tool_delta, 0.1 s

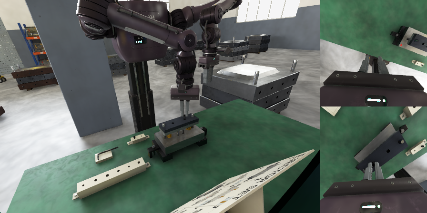R 83 318 550, 0 100 0, -98 0 18, 8. L 228 236 732, 0 100 0, -76 0 -65, 25. Base. Camera 481, -3 45 89, 100 7 0

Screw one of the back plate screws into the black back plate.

R500500506500500499492 L500500500 B500500500
